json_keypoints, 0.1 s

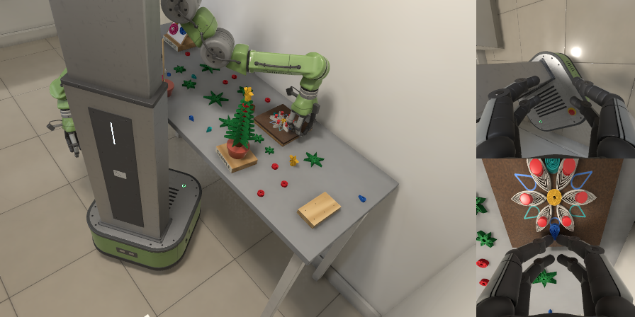R 107 -568 819, -6 -8 -99, 82 -58 0, 3, tips 18 -10 146, 18 9 146, -18 9 146, -18 -10 146. L -30 273 519, -33 -26 -91, 54 74 -41, 50, tips 18 33 147, 18 -33 147, -18 -33 147, -18 33 147. Base. Camera -871 -473 1630, 68 7 -73, 24 -96 13
{"right": {"points": [113.7, -557.9, 938.4, 97.2, -561.2, 819.0, 116.0, -574.5, 819.0], "thumb": [18.4, -10.1, 146.3], "index": [18.4, 8.9, 146.2], "middle": [-18.4, 9.5, 146.4], "ring": [-18.4, -9.6, 146.2]}, "left": {"points": [10.5, 304.1, 627.8, -10.6, 299.1, 504.6, -48.5, 247.5, 533.2], "thumb": [18.4, 33.1, 146.6], "index": [18.4, -33.0, 146.7], "middle": [-18.4, -33.0, 146.7], "ring": [-18.4, 32.8, 146.7]}, "base": [0.0, 0.0, 0.000]}

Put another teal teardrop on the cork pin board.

{"right": {"points": [116.0, -554.7, 938.3, 99.4, -557.9, 818.9, 118.5, -571.4, 818.9], "thumb": [18.3, -10.2, 146.3], "index": [18.4, 9.3, 146.3], "middle": [-18.4, 9.8, 146.3], "ring": [-18.4, -9.7, 146.1]}, "left": {"points": [10.5, 303.9, 627.9, -10.6, 298.9, 504.8, -48.5, 247.2, 533.3], "thumb": [18.4, 32.9, 146.5], "index": [18.4, -33.3, 146.7], "middle": [-18.4, -33.3, 146.7], "ring": [-18.4, 33.1, 146.7]}, "base": [-0.1, 0.0, 0.000]}
